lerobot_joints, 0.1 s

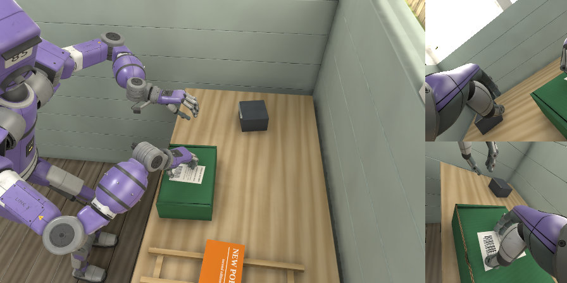R joints 90 28 -60 97 61 -65 12, 552 17 102, -2 10 -99, 66 75 6, 57, tips 13 10 124, 21 82 125, 4 82 125, -12 83 122. L joints 87 69 -73 131 -3 -59 85, 563 217 171, 62 -1 -79, -79 2 -62, 20, tips 15 -29 124, 21 -64 125, 4 -64 125, -12 -64 121. Torso joints 373. Base. Camera 761 -643 984, -9 67 -74, 99 12 -1
{"right_j1.pos": 90.2, "right_j2.pos": 27.9, "right_j3.pos": -60.4, "right_j4.pos": 97.3, "right_j5.pos": 61.5, "right_j6.pos": -65.4, "right_j7.pos": 11.7, "right_grip.pos": 59, "right_thumb_x.pos": 13.4, "right_thumb_y.pos": 10.5, "right_thumb_z.pos": 124.1, "right_index_x.pos": 21.2, "right_index_y.pos": 81.9, "right_index_z.pos": 125.3, "right_middle_x.pos": 4.1, "right_middle_y.pos": 82.2, "right_middle_z.pos": 125.2, "right_ring_x.pos": -12.4, "right_ring_y.pos": 83.3, "right_ring_z.pos": 121.6, "left_j1.pos": 87.5, "left_j2.pos": 69.0, "left_j3.pos": -73.3, "left_j4.pos": 130.8, "left_j5.pos": -2.6, "left_j6.pos": -59.4, "left_j7.pos": 84.9, "left_grip.pos": 21, "left_thumb_x.pos": 15.0, "left_thumb_y.pos": -29.2, "left_thumb_z.pos": 124.5, "left_index_x.pos": 20.7, "left_index_y.pos": -64.0, "left_index_z.pos": 125.2, "left_middle_x.pos": 4.0, "left_middle_y.pos": -63.9, "left_middle_z.pos": 125.4, "left_ring_x.pos": -12.5, "left_ring_y.pos": -64.3, "left_ring_z.pos": 121.4, "t1.pos": 372.6, "forward.pos": 0.0, "left.pos": 0.0, "turn_left.pos": 0.0}

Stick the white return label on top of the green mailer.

{"right_j1.pos": 89.2, "right_j2.pos": 28.4, "right_j3.pos": -60.5, "right_j4.pos": 98.4, "right_j5.pos": 60.9, "right_j6.pos": -65.0, "right_j7.pos": 12.4, "right_grip.pos": 62, "right_thumb_x.pos": 17.4, "right_thumb_y.pos": 8.5, "right_thumb_z.pos": 124.1, "right_index_x.pos": 21.2, "right_index_y.pos": 82.1, "right_index_z.pos": 125.3, "right_middle_x.pos": 4.3, "right_middle_y.pos": 82.9, "right_middle_z.pos": 125.5, "right_ring_x.pos": -12.4, "right_ring_y.pos": 82.8, "right_ring_z.pos": 121.6, "left_j1.pos": 87.5, "left_j2.pos": 68.9, "left_j3.pos": -73.3, "left_j4.pos": 130.8, "left_j5.pos": -2.5, "left_j6.pos": -59.4, "left_j7.pos": 84.9, "left_grip.pos": 20, "left_thumb_x.pos": 14.9, "left_thumb_y.pos": -28.8, "left_thumb_z.pos": 124.4, "left_index_x.pos": 20.6, "left_index_y.pos": -64.0, "left_index_z.pos": 125.1, "left_middle_x.pos": 4.0, "left_middle_y.pos": -63.9, "left_middle_z.pos": 125.4, "left_ring_x.pos": -12.4, "left_ring_y.pos": -64.1, "left_ring_z.pos": 121.2, "t1.pos": 372.4, "forward.pos": 0.1, "left.pos": 0.2, "turn_left.pos": 0.0}
